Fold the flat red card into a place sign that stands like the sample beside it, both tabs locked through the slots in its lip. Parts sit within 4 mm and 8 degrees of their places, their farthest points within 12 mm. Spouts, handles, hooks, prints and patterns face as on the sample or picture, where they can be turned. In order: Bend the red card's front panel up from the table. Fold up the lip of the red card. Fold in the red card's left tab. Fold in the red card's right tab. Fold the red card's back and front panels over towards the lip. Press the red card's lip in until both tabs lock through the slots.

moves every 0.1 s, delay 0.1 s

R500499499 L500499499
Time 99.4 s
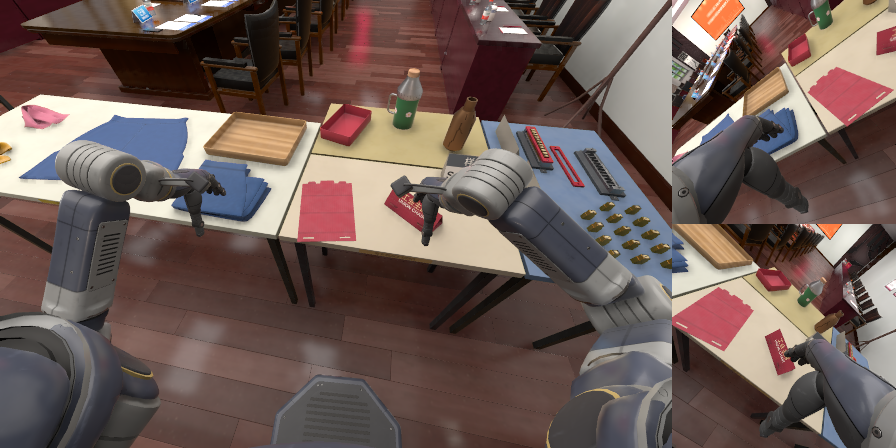C553 R549607334500600500509500600096t515488623i521606624m504606625r487607622l472604602e609591276 L431607341500600500491500400096t515512623i521394624m504394625r487393622l472396602e398608267

B503502497
B512508491
B524515482
B535522473
B543527466
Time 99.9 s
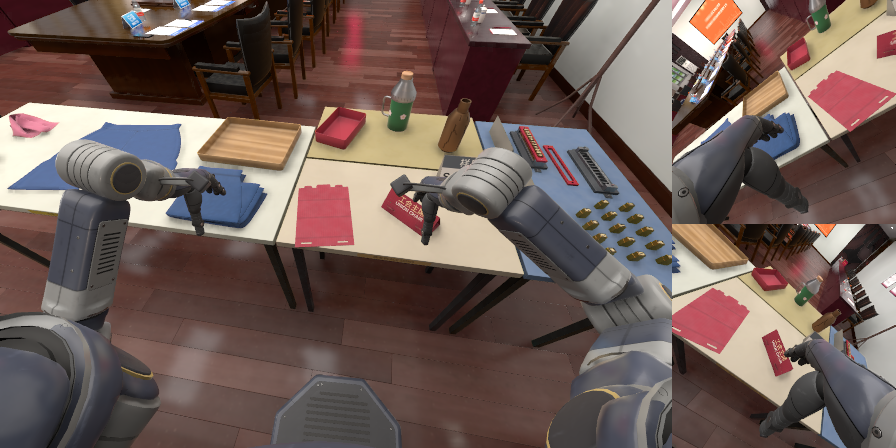C552 R549606335500600500509500600096t515488623i521606624m504606625r487607622l472604602e608591277 L431606342500600500491500400096t515512623i521394624m504394625r487393622l472396602e397608267

B549530462
B551531460
L501499498 B550531461
B546528464
R502499496 B540524469
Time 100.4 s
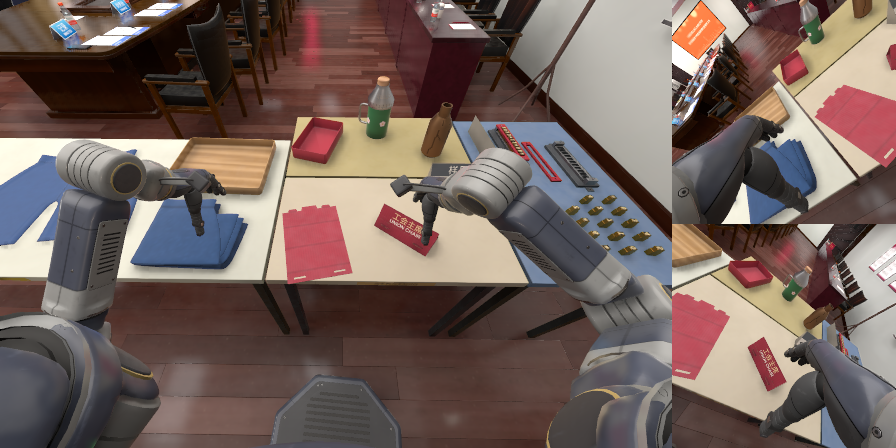C553 R549607334500600500509500600096t515488623i521606624m504606625r487607622l472604602e610591274 L431607341500600500491500400096t515512623i521394624m504394625r487393622l472396602e399608263

B531519475
B520513484
B509506493
hold
hold
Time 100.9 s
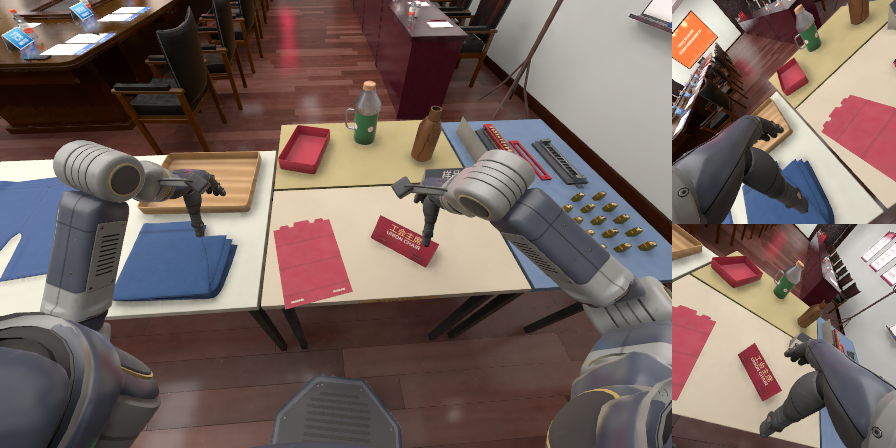C553 R549607333500600500509500600096t515488623i521606624m504606625r487607622l472604602e610591274 L431607340500600499491500400096t515512623i521394624m504394625r487393622l472396602e398608265

hold
hold
hold
hold
hold
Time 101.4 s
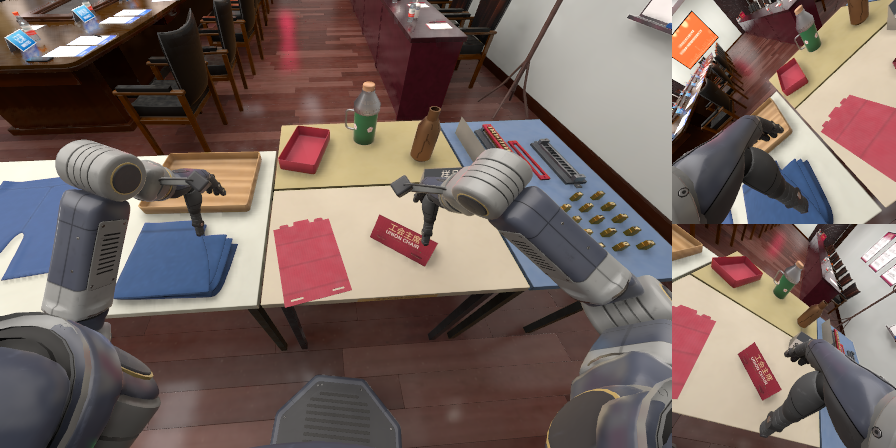C553 R549607334500600500509500600096t515488623i521606624m504606625r487607622l472604602e609591275 L431607341500600500491500400096t515512623i521394624m504394625r487393622l472396602e398608267

hold
hold
hold
Rt515509502i501506498m500502500
Rt545536498i502518491m500514497r499507498l499501499
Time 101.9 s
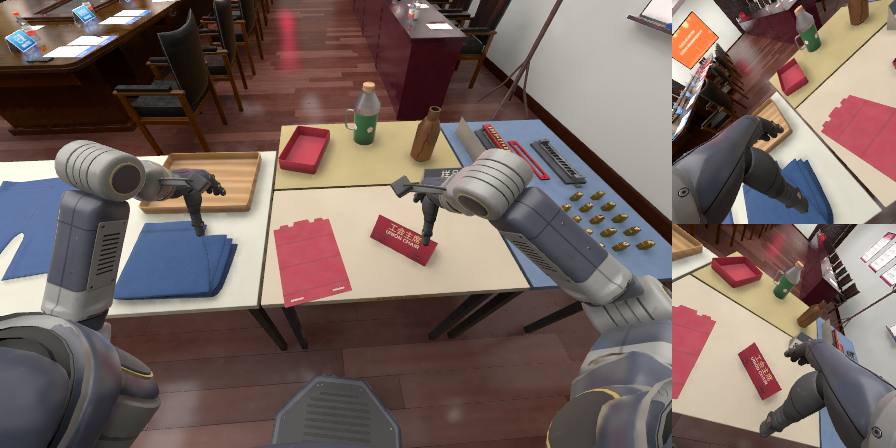C553 R549607334500600500509500600096t516488623i521606624m504606625r487607622l472604602e609591276 L431607341500600500491500400096t515512623i521394624m504394625r487393622l472396602e398608267

Rt559565481i504527484m500523494r498516493l497504498
Rt540585461i504530477m500534485r496530483l493511492
Rt500580454i503519484m501528484l490519483
Rt479552469m501521484r497519484l492513488
Rt482523486
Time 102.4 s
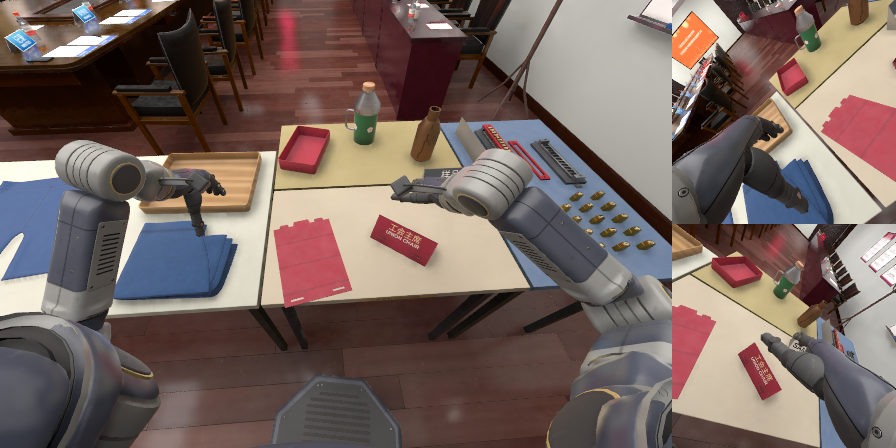C553 R549607334500600500509500600039t572589583i526640601m504646609r484637605l464618592e609591276 L431607341500600500491500400096t515512623i521394624m504394625r487393622l472396602e398608267

Rt491506498i501497503m500498502r499505495l498500499
Rt494495508i502490509m500453523r501479515l500494505
Rt489487515i503480515m500403506r505425518l505459517
Rt481481516i502476516m501401458r507398481l514426496
Rt480482513m501442439r506425444l516429461
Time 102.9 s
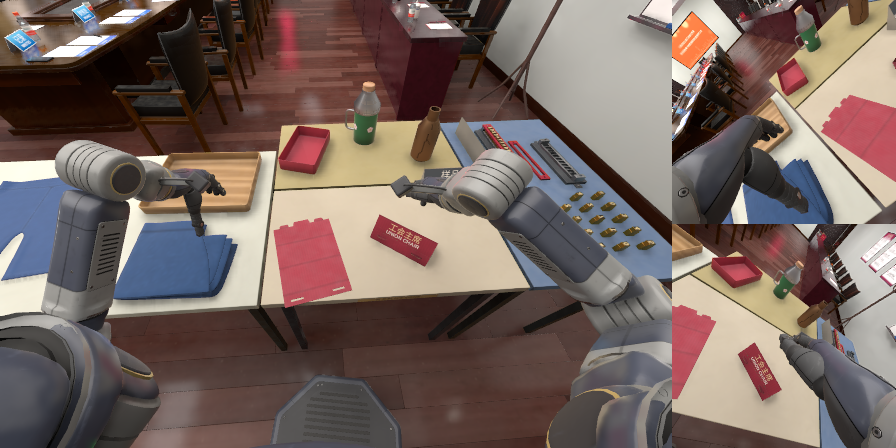C553 R549607334500600500509500600000t551592588i529626613m504574621r486590620l466593606e609591276 L431607341500600500491500400096t515512623i521394624m504394625r487393622l472396602e398608267

Rt485490503i500488506r503470448l505461452
Rt493497498l506493468
Rt499498500m500500496r500500494l503502489
Rt500498501m500500498r500501495l501501496
Rt500498501l500501498 Li499500500m500505500r500501500
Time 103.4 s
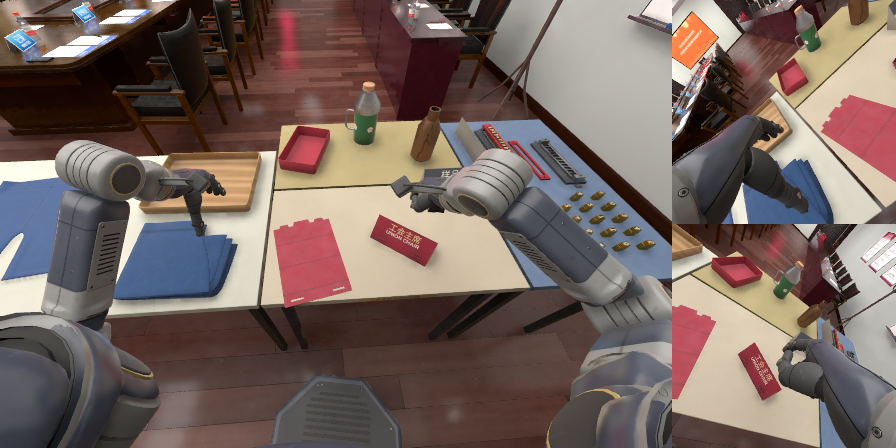C553 R549607334500600500509500600000t533579594i529610621m505540565r490537562l478537556e609591276 L431607341500600500491500400096t515512623i521394624m504394625r487393622l472396602e398608267

Rt500499500 Li497500500m500529496r500518501l500505503
Li496500500m501553477r500547490l503533506
Li495500500m502552460r502562461l507560489
Rt499500500 Lm502530456r503543450l507556460
Lm501510472r502517459l502528455
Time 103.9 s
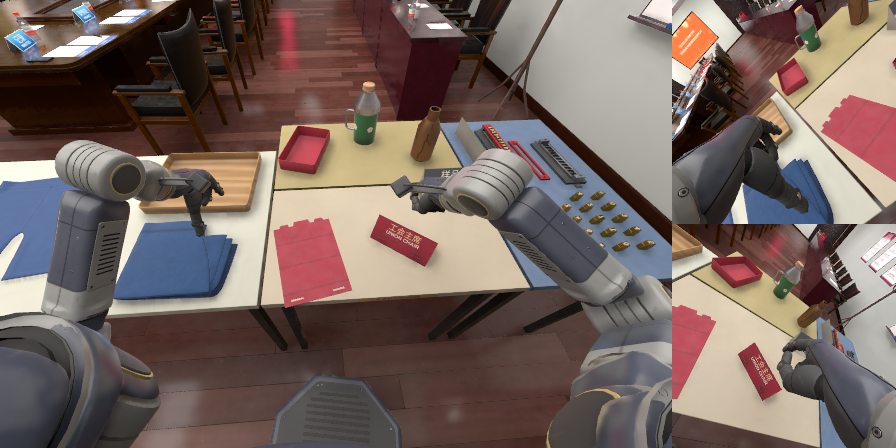C553 R549607334500600500509500600000t533578594i529610622m505540564r490538559l478538555e609591276 L431607341500600500491500400074t515512623i516395624m505452594r489453597l477446601e398608267

Lm500501489
Lm500500497l501500492
Lr500500497l501500496
Ll501500498
hold
Ll500500499
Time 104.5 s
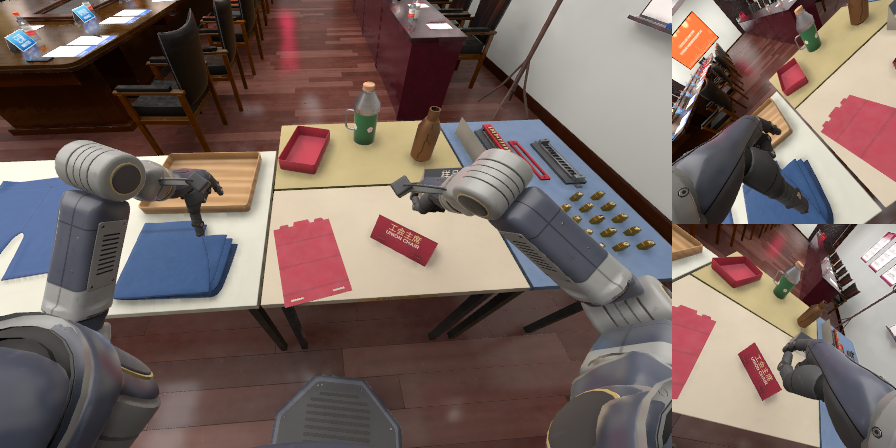C553 R549607334500600500509500600000t532578595i529610622m505540564r490538559l478538555e609591276 L431607341500600500491500400072t515512623i515395624m506456575r490460566l479461560e398608267

hold
Lt500499500i500502501
R497504500500497502500 L504504503500499500500t500491502i500515502
R491511500499493505500 L509511508500497500500t500488501i500517499
R488517501499491506500 L513516513499496500500t500486499i500513496
R487519502499491507500 L515518515499496500500t500489495i500510486
R485520502499491507500 L517520516499496500500t500489489i501510484
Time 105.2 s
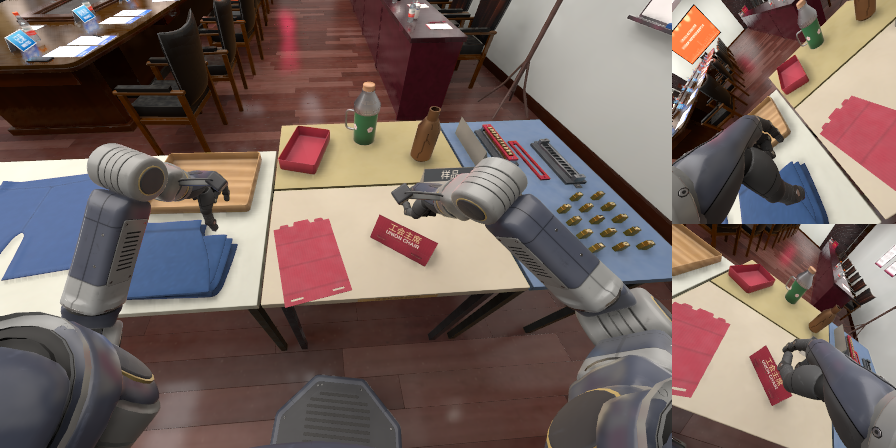C553 R545612335493600498499502600000t532578595i529610622m505540564r490538559l478538555e608595273 L435612346500600499495499400048t515498624i515413622m506456575r490460566l479461560e400609269

R483522502499490507500 L517522517500496500500t500489484i500503492
R481525502499490507500e494515490 L519524519500496500500t500495491i501503495
R479528502499490507500e493514491 L521527521500496500500t500495493
R478530503499490507500 L522529523500496500500t499497501i500504499m500500499l500500499
R477532503499490507500 L523532523500495500500t500498498i500500499m500501500
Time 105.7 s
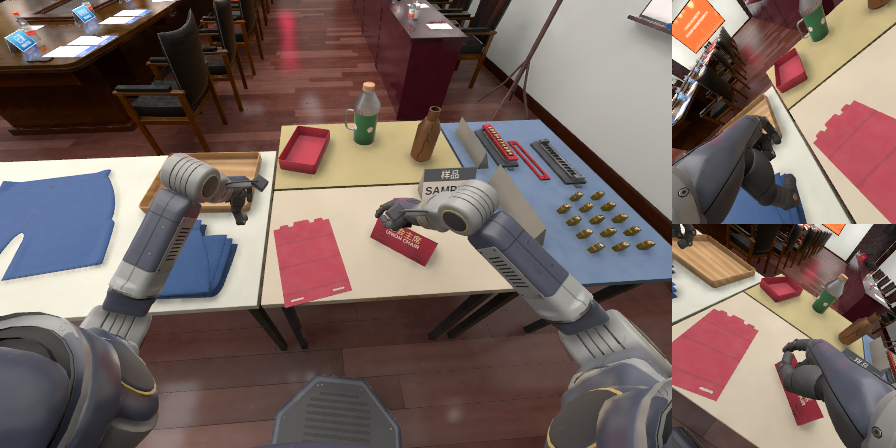C553 R534626337481598493480503598000t532578595i529610622m505540564r490538559l478538555e605604267 L446626357500600497502497400030t516485608i516423608m506456575r490460566l479461560e407613275

R476534503499491507500 L524533524500495500500e514501516
R476535503499491507500 L525534525500496500500
R476535503499490507500 L524535525500496500500
R477535503499490507500 L524535524500496500500
R479534503499491507500e489507503 L522534522500496500500
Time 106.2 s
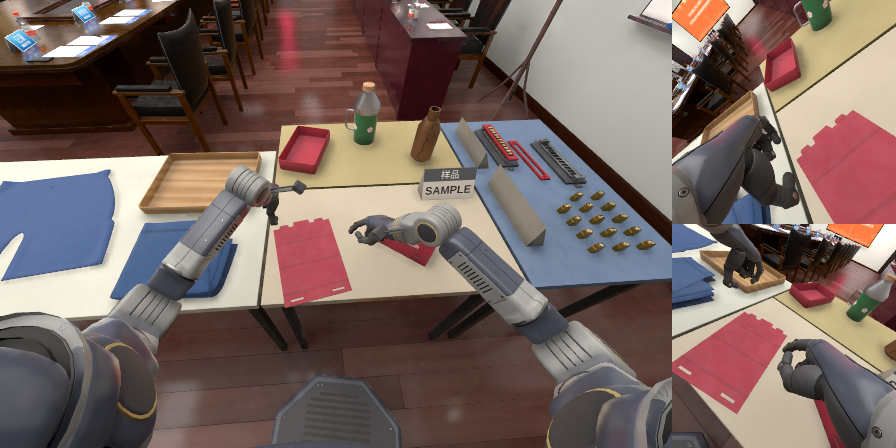C553 R520645339471594486461502592000t532578595i529610622m505540564r490538559l478538555e598612265 L459645370500600495511495401029t516484607i516423607m506457575r490460566l478461559e416613283

R481533503499491507500e490505505 L520532521500496499500
R483531502499491507500e489505506 L517530519500495499500
R486528502499491507500e488504507 L515529516500495500500
R488526502499490507500 L513527513500496500500
R490525501499490507500 L511525511500496500500
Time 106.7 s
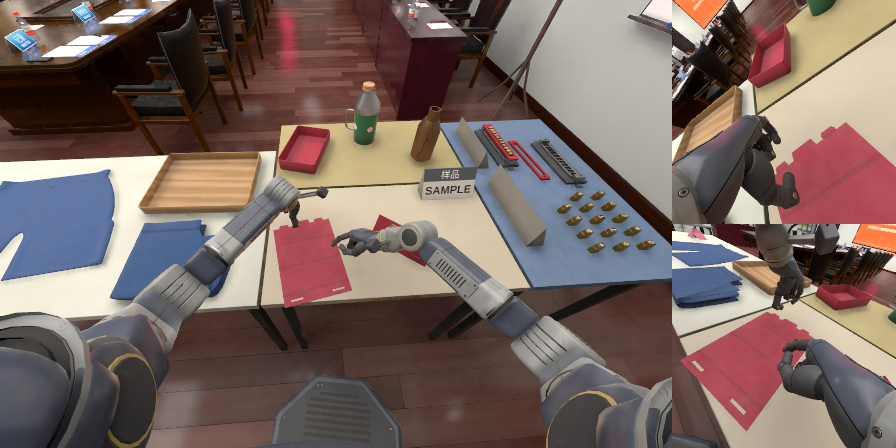C553 R510663340462589477445498584000t532578595i529610622m505540564r490538559l478538555e592615267 L469663381501600494519494402029t516484607i516422607m506457575r490460566l478461559e426612292

R493523501499490507500 L509524509500496500500
R496522501500491507500 L506523506500496500500
R498515499500493505500 L503516502500497500500
R499506498 L501507500
R500500499
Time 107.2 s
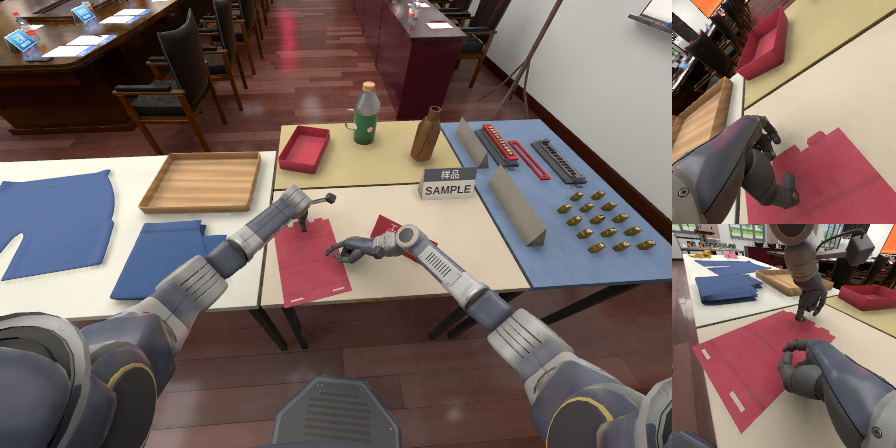C553 R507674340456584469433493574000t532578595i529610622m505540564r490538559l478538555e584617271 L473674384501600493525493403029t516484607i516422607m506457575r490460566l478461559e434611296

hold
hold
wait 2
R500498498 L500498498
hold
hold
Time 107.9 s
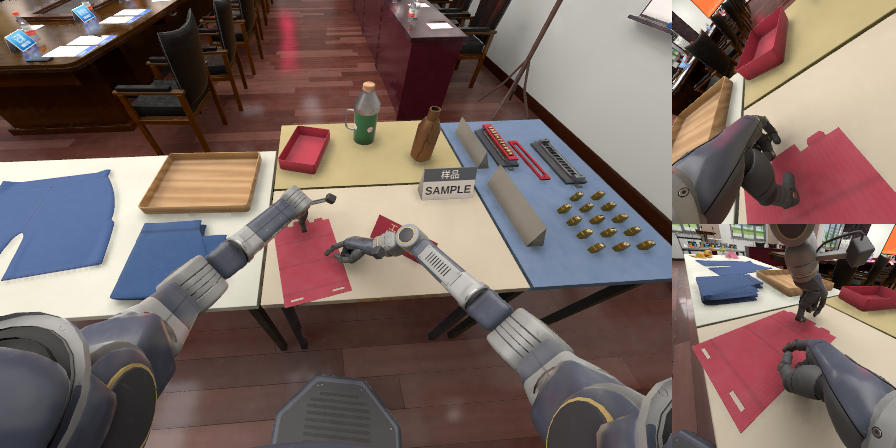C553 R507673341456585469433493574000t532578595i529610622m505540564r490538559l478538555e584617271 L473674384501600493525493403029t516484607i516422607m506457575r490460566l478461559e434611296

hold
L499500499499499499500
R499501500 L498503499494499498500
R497502500500500501500 L497505499490500497500
R498502500 L498505498490500497500
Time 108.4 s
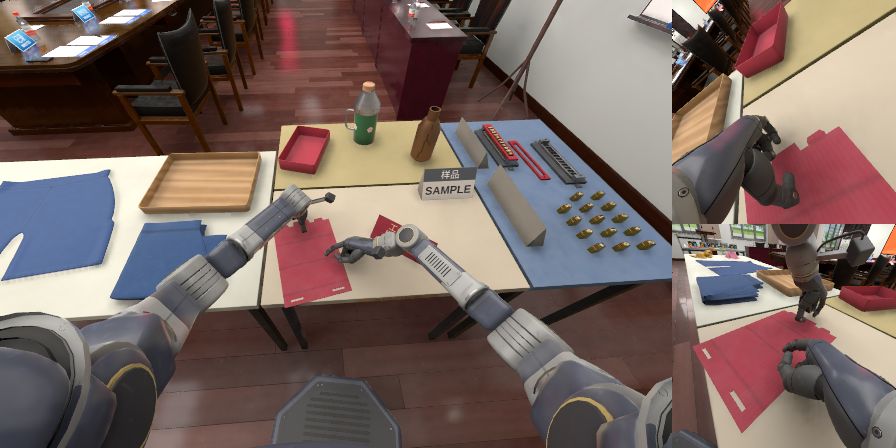C553 R507674341456585469433493574000t532578595i529610622m505540564r490538559l478538555e583617272 L472675384503599489526489404029t516484607i516422607m506457575r490460566l478461559e435611297

R499503499 L500504496493500498500
R500503498 L504502488497500499500e498500500
R500504498 L505500479i500500501
R500506499 L505500475
R500508499 L507501477499500500500
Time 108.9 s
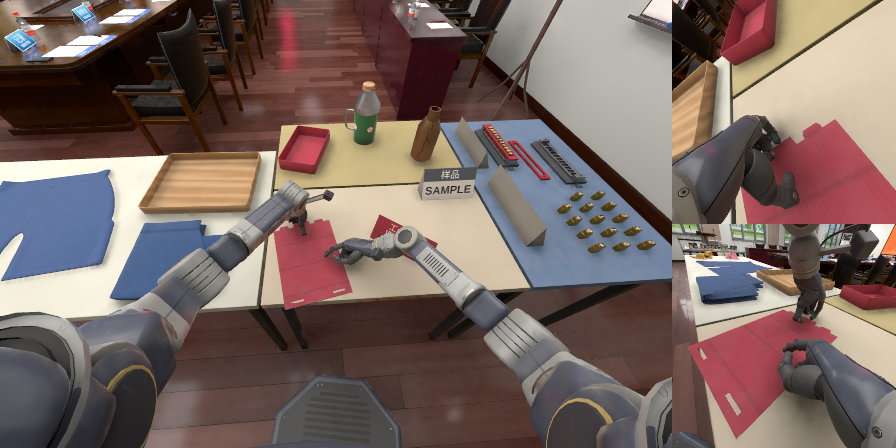C553 R506676341456584469433492574000t532578595i529610622m505540564r490538559l478538555e582618271 L473677379506598479525478406029t516484607i516422607m506457575r490460566l478461559e435610298

R500512499 L510501486
R500514499 L512501494
R500511498 L510502495i500502500
L507502493
L504501492i501506500
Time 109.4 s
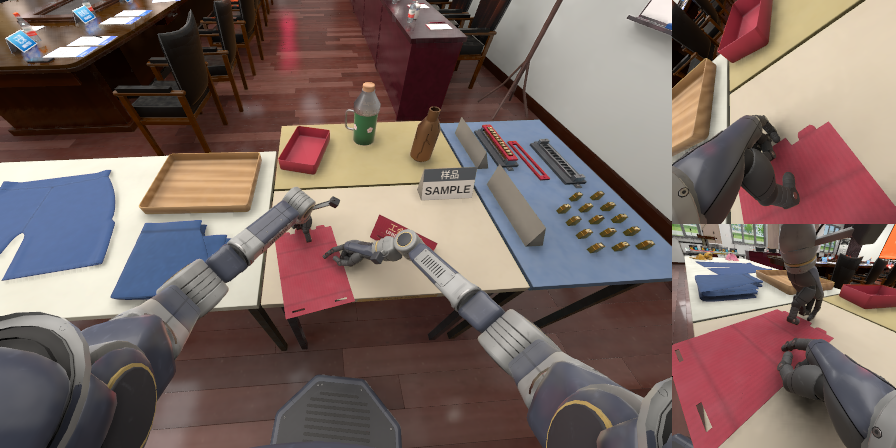C553 R506679342454584471434490574000t532578595i533610621m505540564r490538559l478537554e580619272 L477676374506598479525478406031t516484607i515418608m506457575r490460566l478461559e435613296

Li501507500
R500509497 L502499496i501509499
Ri493499500 L502497496i501510499
Ri492499500 L502492497i501510498
Rr499500501 L502488497i501510498
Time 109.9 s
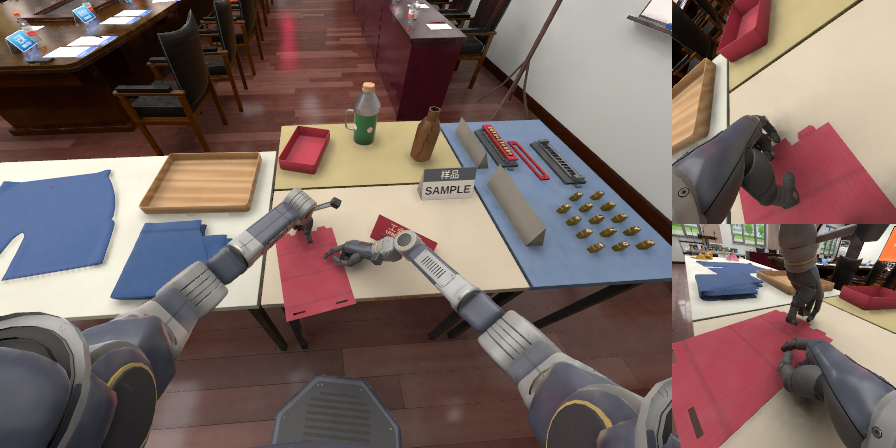C553 R506679342455584472433489574000t532578595i533610621m505540564r490538558l478537554e580619272 L478675372506597479525478406031t516484607i515419609m506457575r490460566l478461559e434613295

Ri493498501 L503483494502500500500
Ri492498501 L504480490504500501500i501509498
Ri492498502 L505478485504501501500i501509497
Ri491498502 L506478480504501501500e491505490
L508481474505500501500i501508498
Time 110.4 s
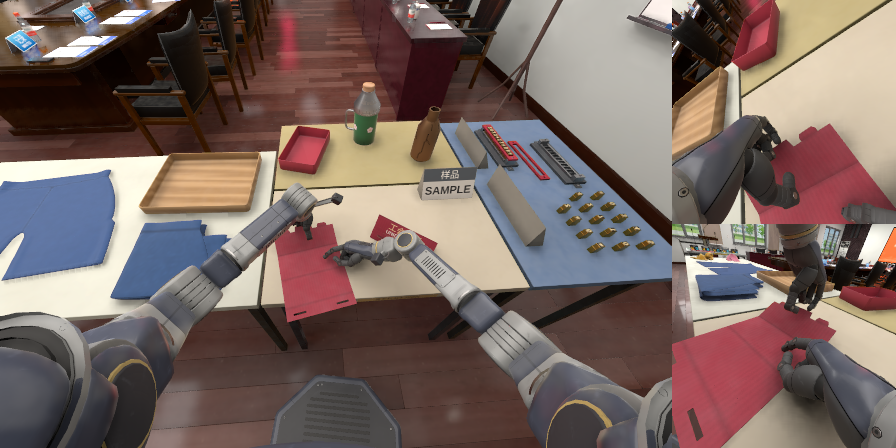C553 R506679342454584472433489574000t532578595i532610621m505540564r490537559l478537554e580619272 L479665370505599484526483405029t516484607i516423608m506457575r490460566l478461559e432615293

Ri491498501r501500500 L510485470505500502500i501506499
Ri490498501l501500501 L511491467505501502500i500503500
Ri490498501 L510494468505501502500i500499501
Ri491496502 L505490481i499494502
R499506498i492493502 L502488491501500500500i499494502
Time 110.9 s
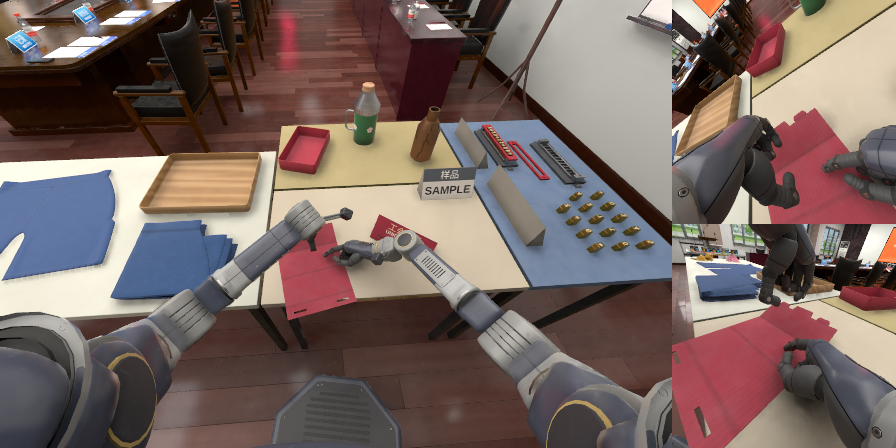C553 R506679342454584472434489574000t532578595i528614620m505540564r490538559l479537554e580619272 L483658355502600494525494403026t516484607i517429606m506457575r490460566l478461559e429621283

R496490501i493492503e506492509 L504488487504500501500e498502495
R493475502i494491503 L507490476508500502500e499508485
R498474497i496494502 L511496466511500503500e503513474
R506483487i505501499l500500499 L514503458511500503500e506515466
R515493479i506504499 L517511454511500503500e508515462
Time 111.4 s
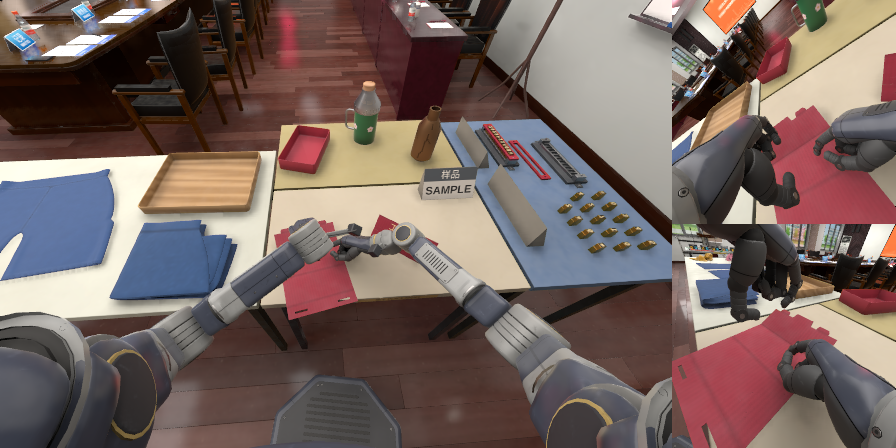C553 R505672341456584469433492574000t532578595i521606623m505540564r491538559l479537555e584616272 L486653344499600506526506403029t516484607i516423608m506457575r490460566l478461559e429624274

R521501474i507504499 L519517454510500503500e507512465
R524505472 L521521456510500503500e504506478
R524507472 L522525459511500503500e503502491
R521508476 L521529465511500504500
R516508481 L519531472510500503500
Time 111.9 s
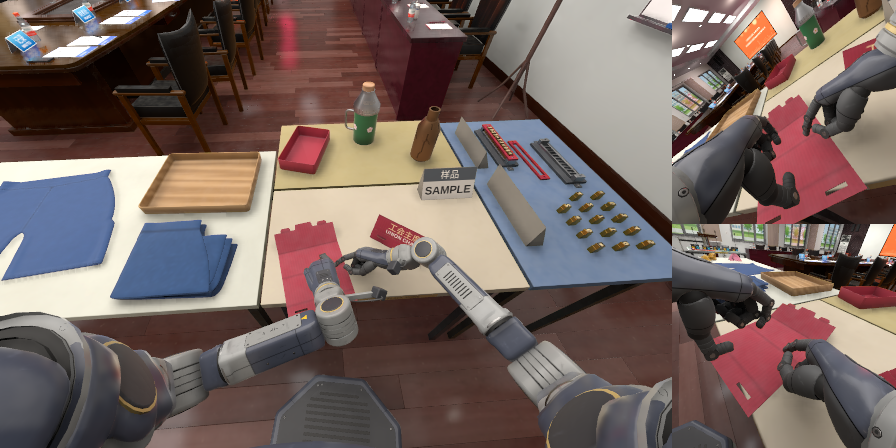C553 R516672329455584470434492575000t532578595i528610622m505540564r491537559l479537554e589621257 L496662321494596526525527407029t516484607i516423608m506457575r490460566l478461559e431630260

R508505489 L517531482510500503500
R502502496 L515528490509500503500
L509517495505500501500
L502506498502501500500
hold
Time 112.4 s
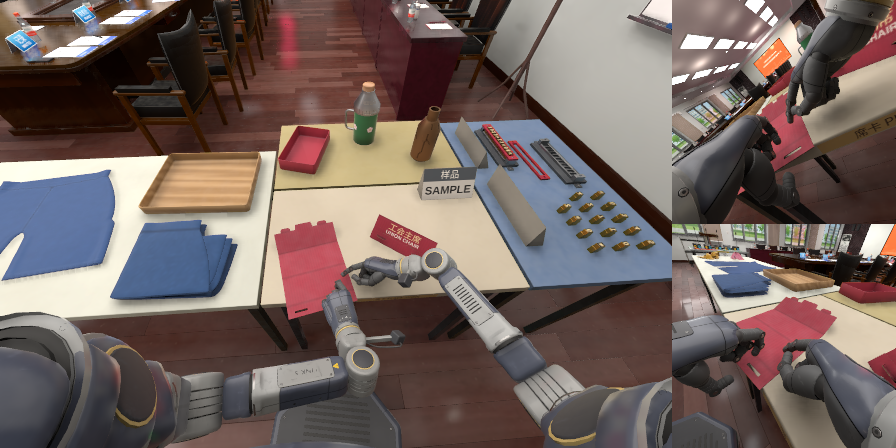C553 R520674323456584469433492574000t532578595i529610622m505540564r491537559l479537554e589623251 L505676313489590542524543413029t516484607i516423608m506457575r490460566l478461559e440632252

L499500499500500500500
hold
L500499499
hold
R502500503 L501499503
